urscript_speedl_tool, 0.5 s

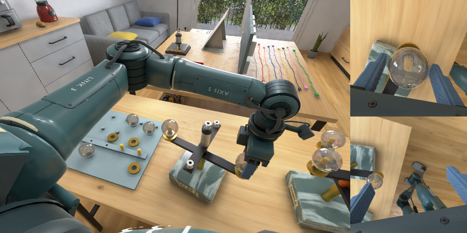R 530 209 -24, 0 100 -1, 18 -1 -98, 110. L 193 399 257, 0 100 0, -35 0 -94, 66. Base. Head 28 42. Camera 580, 0 67 74, 100 0 0

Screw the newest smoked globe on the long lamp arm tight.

speedl(in_tool([0.000, 0.000, 0.000, 0.00, 0.00, 0.00]), a=5) # right
rq_move(0) # right
speedl(in_tool([0.000, 0.000, -0.001, 0.01, 0.00, -2.02]), a=5) # left
rq_move(103) # left
set_base([0.000, 0.000, 0.000])
set_head([0.00, 0.00])
